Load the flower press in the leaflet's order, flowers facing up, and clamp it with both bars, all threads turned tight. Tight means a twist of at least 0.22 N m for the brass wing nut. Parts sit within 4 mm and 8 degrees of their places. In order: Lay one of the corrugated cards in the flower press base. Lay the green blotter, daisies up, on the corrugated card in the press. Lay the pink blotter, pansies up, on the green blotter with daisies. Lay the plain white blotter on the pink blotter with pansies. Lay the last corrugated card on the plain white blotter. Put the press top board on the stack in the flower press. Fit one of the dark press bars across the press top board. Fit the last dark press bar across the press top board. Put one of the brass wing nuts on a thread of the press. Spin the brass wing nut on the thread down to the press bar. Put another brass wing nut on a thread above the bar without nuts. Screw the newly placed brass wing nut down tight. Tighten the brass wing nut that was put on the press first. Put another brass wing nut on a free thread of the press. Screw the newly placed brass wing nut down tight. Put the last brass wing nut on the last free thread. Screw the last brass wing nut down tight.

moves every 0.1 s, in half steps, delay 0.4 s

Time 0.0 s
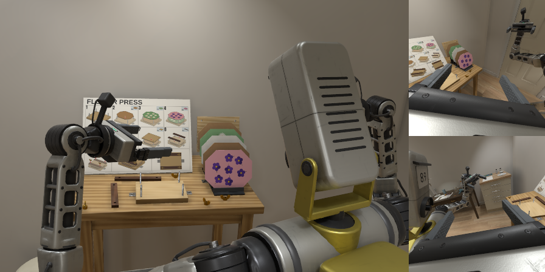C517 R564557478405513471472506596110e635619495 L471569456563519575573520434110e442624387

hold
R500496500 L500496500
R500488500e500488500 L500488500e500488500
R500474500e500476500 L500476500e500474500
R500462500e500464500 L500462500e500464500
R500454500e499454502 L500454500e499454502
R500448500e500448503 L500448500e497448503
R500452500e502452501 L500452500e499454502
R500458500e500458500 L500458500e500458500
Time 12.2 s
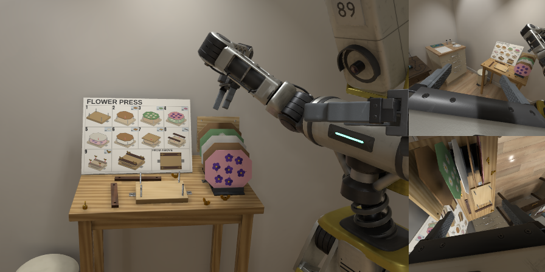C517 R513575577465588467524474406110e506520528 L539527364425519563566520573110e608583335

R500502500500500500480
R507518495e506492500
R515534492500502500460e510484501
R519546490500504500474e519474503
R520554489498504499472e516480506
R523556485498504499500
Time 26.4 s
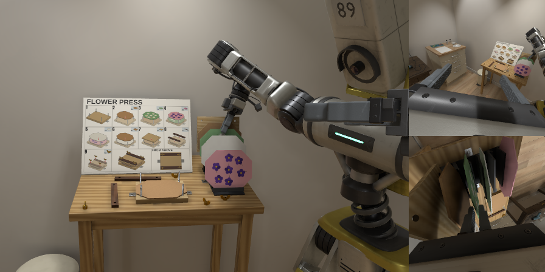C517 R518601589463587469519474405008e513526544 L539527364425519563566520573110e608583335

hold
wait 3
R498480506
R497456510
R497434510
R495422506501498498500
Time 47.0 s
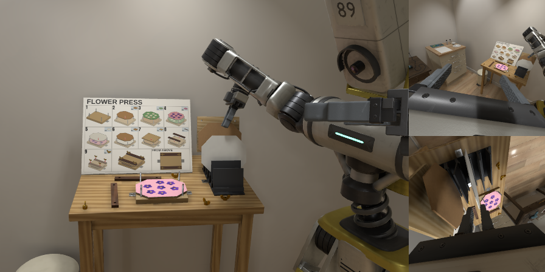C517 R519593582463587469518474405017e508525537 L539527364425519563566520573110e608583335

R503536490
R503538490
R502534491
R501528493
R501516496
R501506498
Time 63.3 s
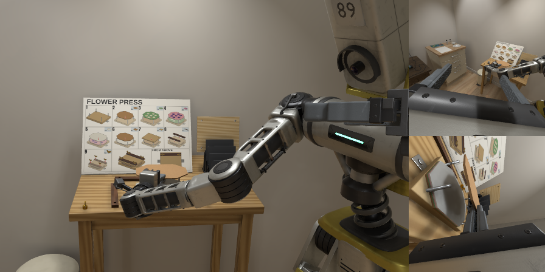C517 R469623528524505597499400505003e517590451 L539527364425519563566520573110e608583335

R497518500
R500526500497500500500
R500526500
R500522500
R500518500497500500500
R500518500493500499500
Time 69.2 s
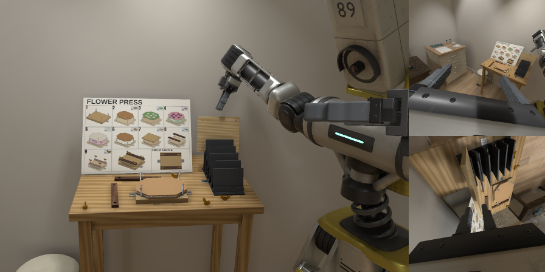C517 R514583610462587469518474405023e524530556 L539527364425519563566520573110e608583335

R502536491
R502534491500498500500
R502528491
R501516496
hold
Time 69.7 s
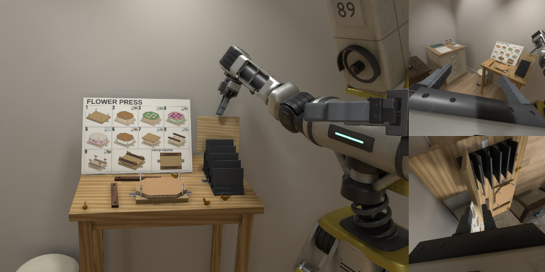C517 R514590608463588469518474405023e522531555 L539527364425519563566520573110e608583335

R500500500
hold
R500500500500500500477
hold
hold
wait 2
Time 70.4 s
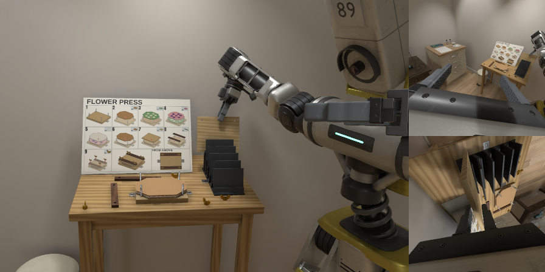C517 R515594607464588469519474405023e522532555 L539527364425519563566520573110e608583335

hold
R498478506
R498456511
R498434509
R496422502503498500500
R481420494515488495500
R468428485526478488500
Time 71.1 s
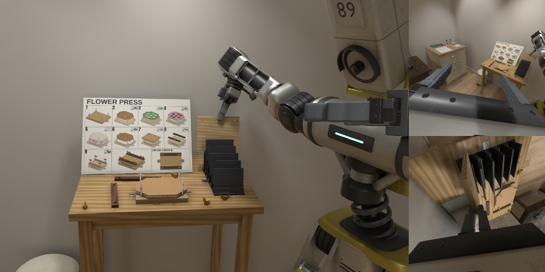C517 R514590609464588469519474405008e522531555 L539527364425519563566520573110e608583335

R456450475531470482500
R451472468532464478500
R450490460528460474500
R453498454522458471500
R452506448520454467500
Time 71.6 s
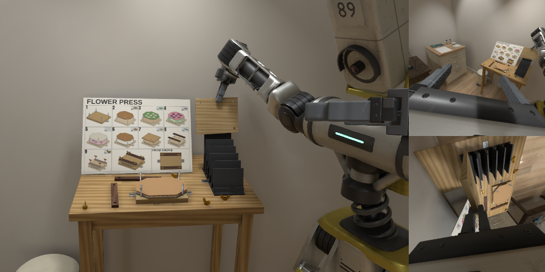C517 R509573607472593477528485405008e517523546 L539527364425519563566520573110e608583335

R452514443520450462500
R448524434519446456500
R449530430519444450500
R451538429517442446500
R453544428516442445500
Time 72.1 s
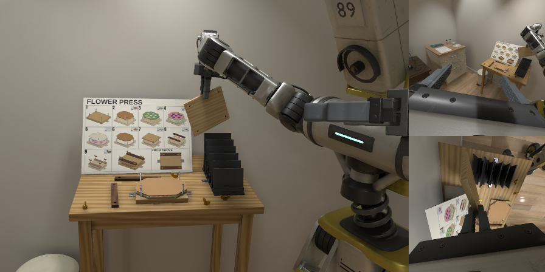C517 R496572595504600496561494421008e501527524 L539527364425519563566520573110e608583335

R456548428514442446500
R462552428513444445500
R466556429513446445500e506584405
R468558430513448445500e517584412
R472558428513448445500e525582416
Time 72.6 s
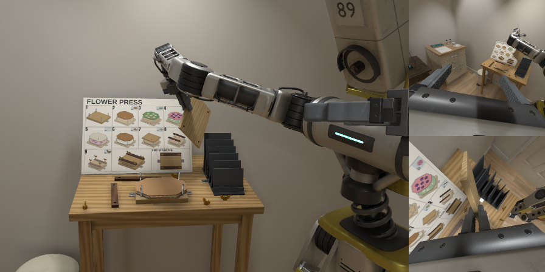C517 R482583575548583528585464463008e491546496 L539527364425520563566520573110e608583335

R475562428511448444500
R478562428511448444500
R480562428511448444500
R486566427511448444500
R488564429511450444500
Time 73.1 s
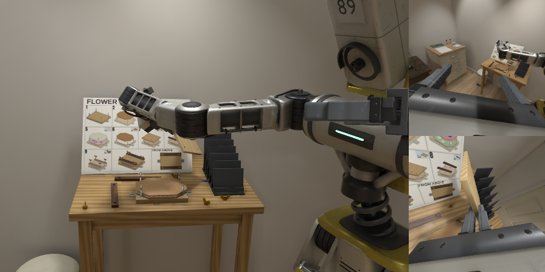C517 R474597558560552561570428493008e495569473 L539527364425519563566520573110e607583335

R491558434512456449500
R493552441508462457500
R495540454507470467500
R499528465505478475500
R500516482503488487500
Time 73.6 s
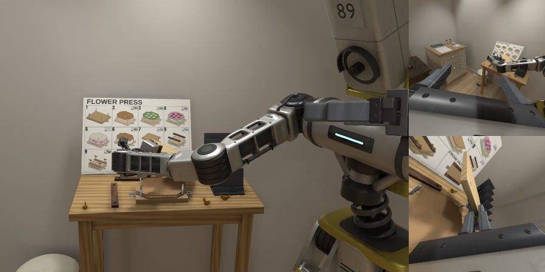C517 R470614539541517590523403508008e511588457 L539527364425519563566520573110e607583335

hold
hold
hold
hold
hold
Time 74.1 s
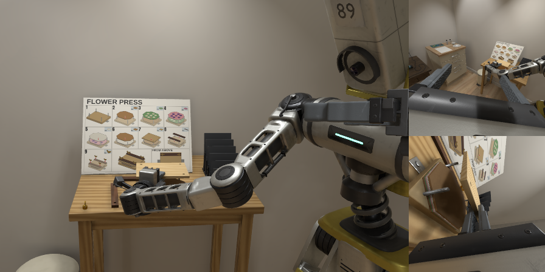C517 R469623529524505597498400505008e519594452 L539527364425519563566520573110e607583335

R500496500
hold
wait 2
R498508499503500500500
R498518499
R498522499504500501500
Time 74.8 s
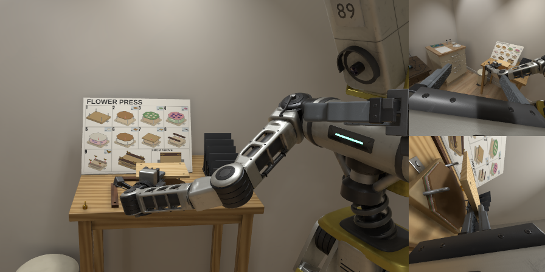C517 R469622529524505597499400505008e519593452 L539527364425519563566520573110e607583335

R500520497
hold
R500502500
hold
hold
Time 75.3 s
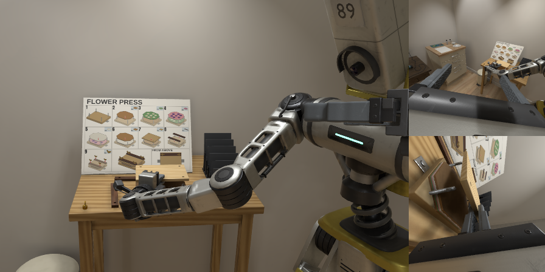C517 R469626529524503597499400503008e518596455 L539527364425519563566520573110e607583335

R500502500502498501500
R500504497
R500508497
R500510500
R502514501
R500518500
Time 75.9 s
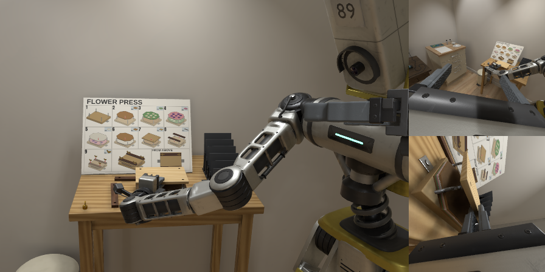C517 R468627528523503597500400503008e519596455 L539527364425519563566520573110e607583335

R500518500497500500500
R500514500
R500508500496500499500
R500502500493500499500
R500498500493500499500
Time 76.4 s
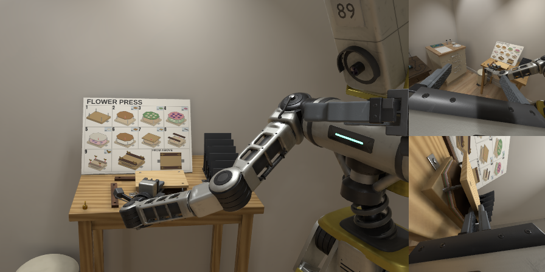C517 R469631529523504597500400504008e518598457 L539527364425519563566520573110e607583335

hold
hold
hold
hold
R500500500501500498510
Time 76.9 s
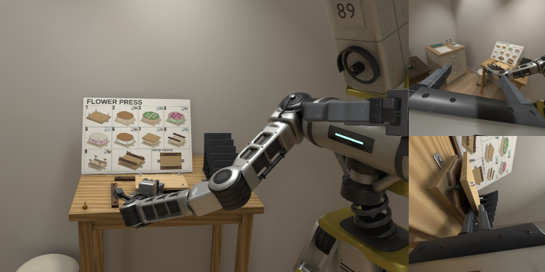C517 R468632529523508597499400509008e518597456 L539527364425519563566520573110e607583335

R500500500500500500505
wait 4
R503500487
R505500475
R506500468
R506498468501500498503
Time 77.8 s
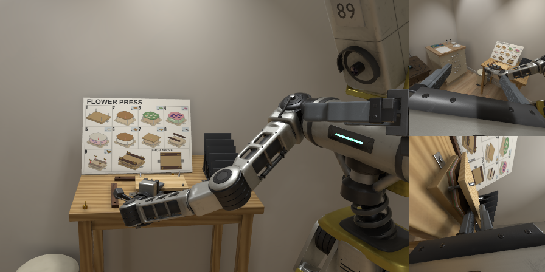C517 R468632529523508597499400509014e518597456 L539527364425519563566520573110e607583335

R507492467
R505482467500502503507e506480484
R493462481498506509500
R477446496491508516500
R457440519485514527500
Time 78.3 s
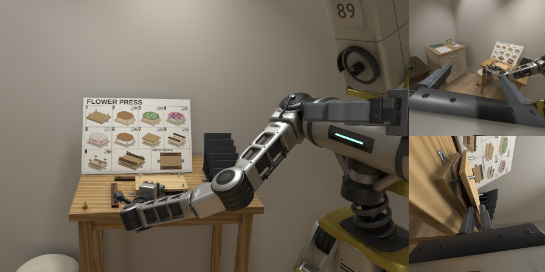C517 R470632522523508597498400508017e520596453 L539527364425519563566520573110e607583335

R441444531480516538500
R437460533477514546500
R439474524475510547500
R445488518477508549500
R447502518477506549505
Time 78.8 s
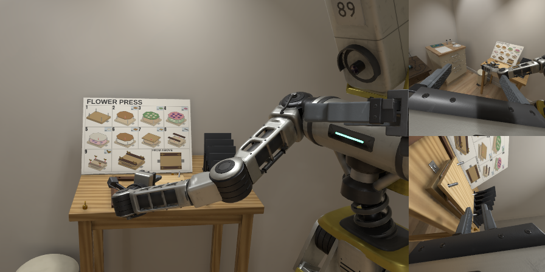C517 R464620521529519594515402515023e513585453 L539527364425519563566520573110e608583335

R452516516478506550500
R456526518478506550511
R459534514478508550500
R459536514478512550500
R457536510480514548500
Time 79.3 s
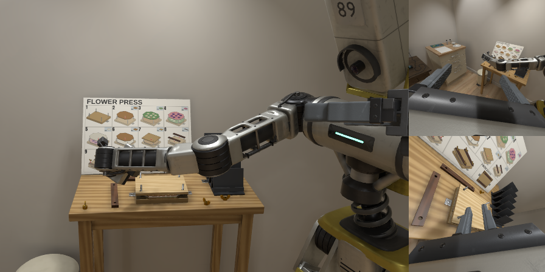C517 R449616527521550584556424531028e504575459 L539527364425519563566520573110e608583335

R458534512481514550500e488494514
R460534510482514548500
R464530508482516545500
R471526506484514537500
R478518505488510526500
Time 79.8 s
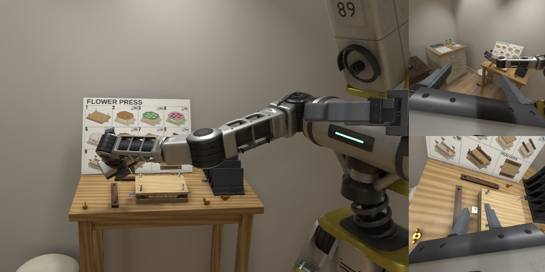C517 R437625531501570571586464534035e501573463 L539527364425519563566520573110e608583335

R487510502494506513500
hold
hold
hold
R499516502500498500500
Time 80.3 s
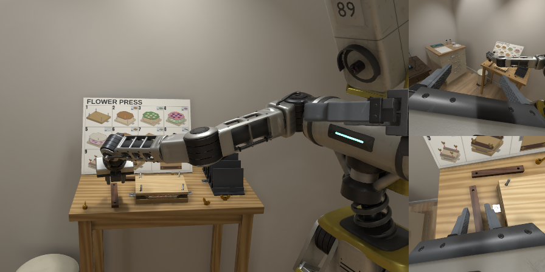C517 R429632533484576563597499526035e500574465 L539527364425519563566520573110e608583335

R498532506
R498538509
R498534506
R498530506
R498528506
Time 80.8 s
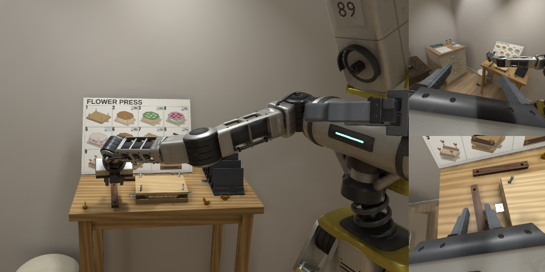C517 R429635533484576562597500526035e500576467 L539527364425519563566520573110e608583335

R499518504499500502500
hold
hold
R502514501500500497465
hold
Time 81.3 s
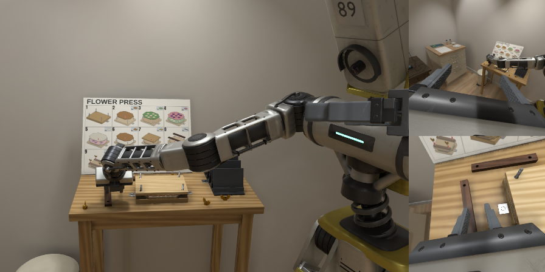C517 R428641535482576563597501526035e500580470 L539527363425519563566520573110e608583335

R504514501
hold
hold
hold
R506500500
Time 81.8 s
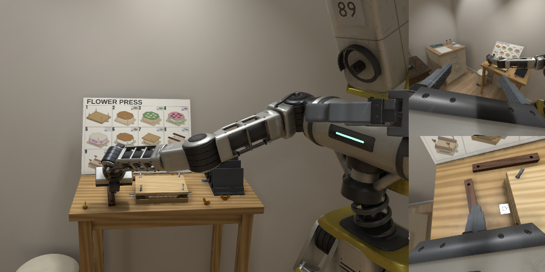C517 R428641535482576563597501526000e500580470 L539527364425519563566520573110e608583335

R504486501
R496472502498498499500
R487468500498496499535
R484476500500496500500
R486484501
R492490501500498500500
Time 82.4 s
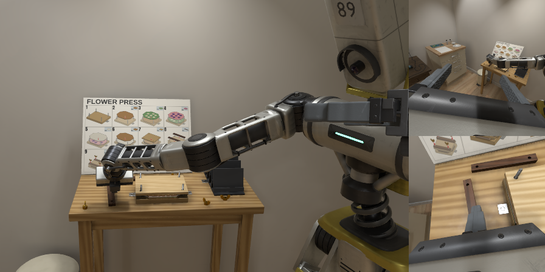C517 R428639535483576563597500526000e499578469 L539527364425519563566520573110e608583335

hold
hold
hold
hold
hold
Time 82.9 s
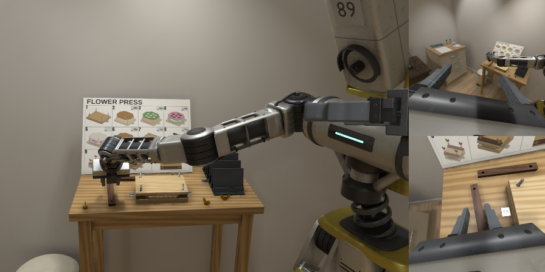C517 R425634535482576562596500529035e498575470 L539527364425519563566520573110e608583335

hold
hold
R500502500
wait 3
R500512503
R499524504
R499530507500502500500
R498526506
R498524506
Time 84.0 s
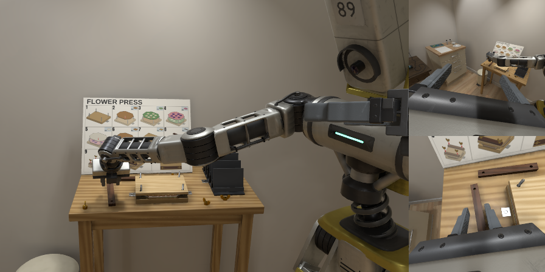C517 R425635535481576562596500529035e498576470 L539527364425519563566520573110e608583335

R499522504
R500514503
hold
hold
R500500500
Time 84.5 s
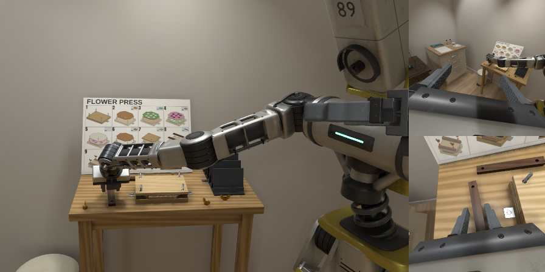C517 R425642537482576562596500528035e498580474 L539527364425519563566520573110e608583335

hold
R500500500500500500465
hold
hold
hold
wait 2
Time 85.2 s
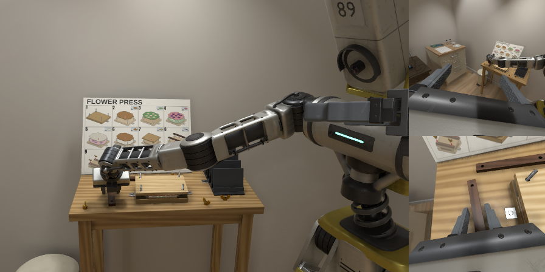C517 R425643537482576562596500528021e498581475 L539527364425519563566520573110e608583335

R500478500
R500456500497498500500
R506444502483492498500
R516446506468486494500
R525454511460478495500
R529462512459470496500e481384528 Le500500500
R533466510463462500500e487384539
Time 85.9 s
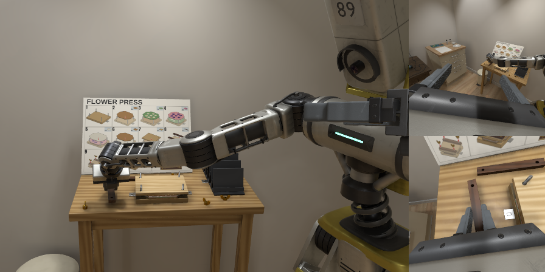C517 R425637537481578560596501529021e497574472 L539527364425519563566520573110e608583335

R535466512469456505500e495396546
R538468514479450509500e502406549
R538470514490448512500
R539474513497448516500
R539476513503448515500
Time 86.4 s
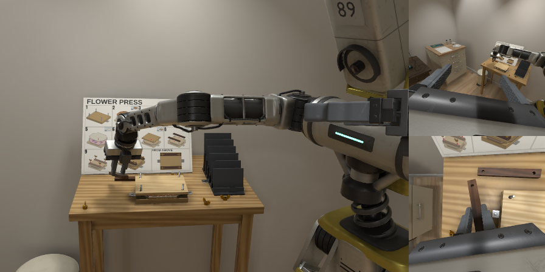C517 R432626540472593524585513551021e493545479 L539527364425519563566520573110e608583335

R541484511507446516500
R542490512510448516500
R546496511515450516500
R549502510520450517500
R552508510521450518500
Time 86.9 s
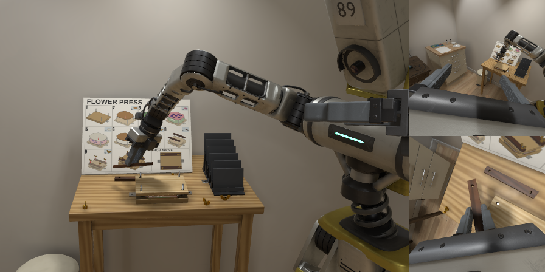C517 R442618543454589501551525582021e496528491 L539527364425519563566520573110e608583335

R552510510523452520500
R550514509524456518500
R545518509523462517500
R529528515516474512500
R511534518509486505500
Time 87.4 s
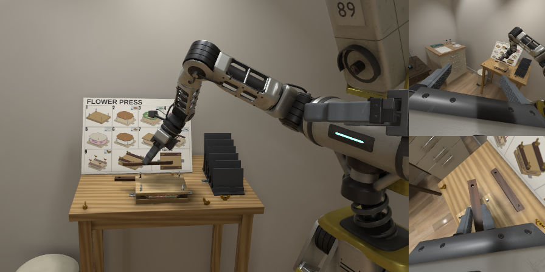C517 R455619546443581490506516599021e496526498 L539527364425519563566520573110e608583335

R501524511
hold
hold
hold
hold
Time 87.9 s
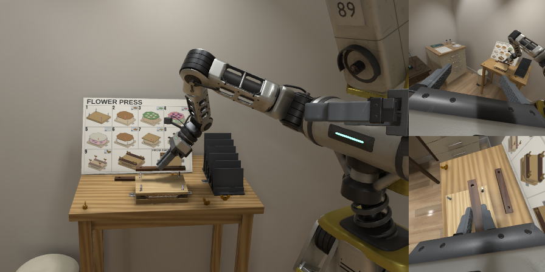C517 R463625549437577487481501598021e494533504 L539527364425519563566520573110e608583335

R498502511502500501500
R496504520e500504521
R495506525
R496506520499502502500
R498504511
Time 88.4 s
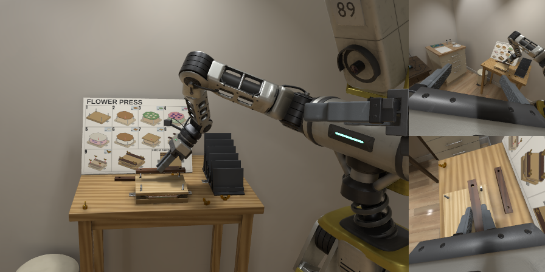C517 R463625550437577488481500598021e494534505 L539527364425519563566520573110e608583335

R499500504
hold
hold
R500504500501500498500
R498508499
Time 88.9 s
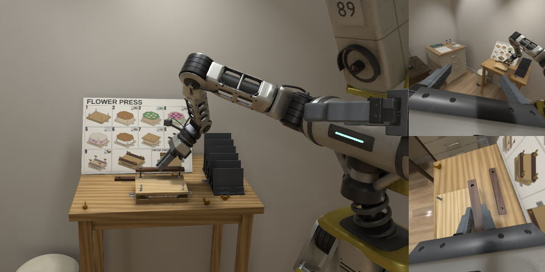C517 R462626554436576488482500598021e494535509 L539527364425519563566520573110e608583335

R498510499
R500512500
R500516500
R500520500
R500520500
R500516500
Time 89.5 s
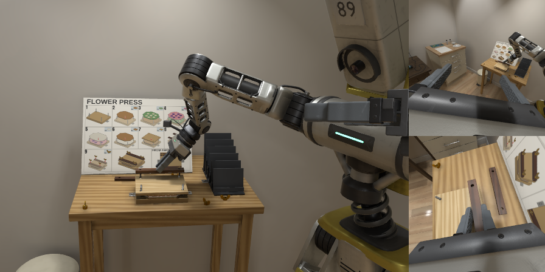C517 R462628554437577488482500598021e493536509 L539527364425519563566520573110e608583335

R500508500
hold
hold
R500500500500500500513
hold
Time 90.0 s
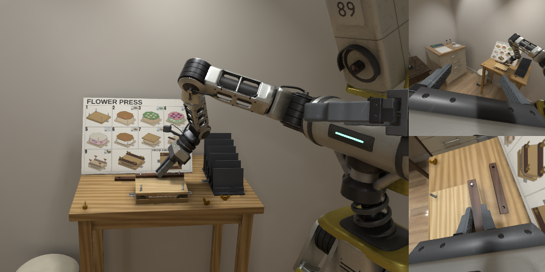C517 R462633554437577488482500598021e493539510 L539527364425519563566520573110e608583335

hold
hold
hold
hold
R507478501
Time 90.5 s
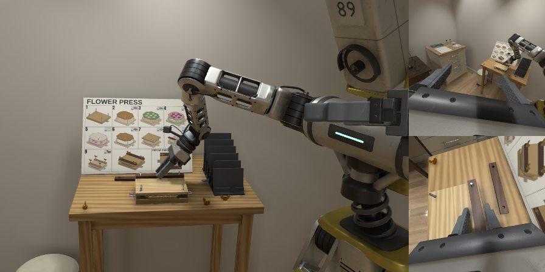C517 R462633554437576488482500598034e493539510 L539527364425519563566520573110e608583335

R510454503
R502438513501500498500
R488438524501500496500
R457464544501502490500
R428496559502504486500e498520524
R421530556504504483500
R429550539504504483500
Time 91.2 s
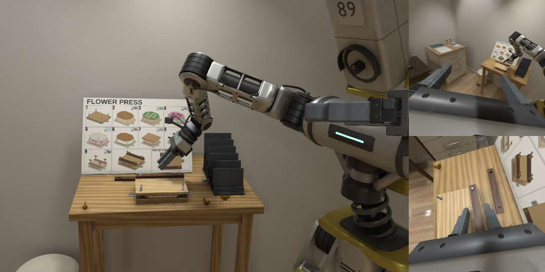C517 R462621557438577489482499598034e494533507 L539527364425519563566520573110e608583335

R446554520503504487500
R464548506502504491500
R482530500
hold
hold
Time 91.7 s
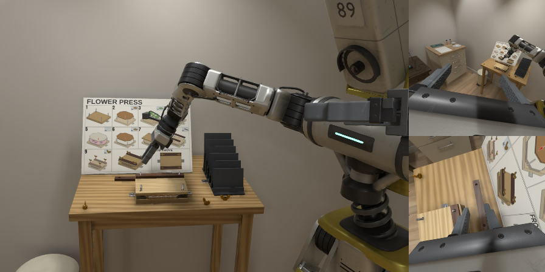C517 R445628568449586492485500599034e492544514 L539527364425519563566520573110e608583335

hold
R496518499
R493534499
R493540499
R494536498
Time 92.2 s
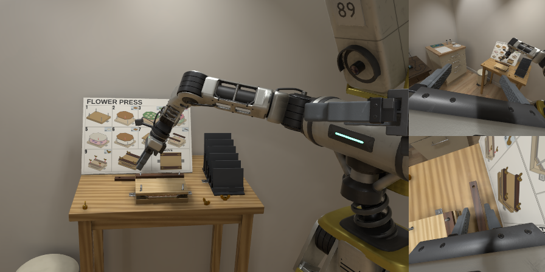C517 R442632568450587493486500599034e492547514 L539527364425519563566520573110e608583335

R496532499
R494528500
R497518500
hold
hold
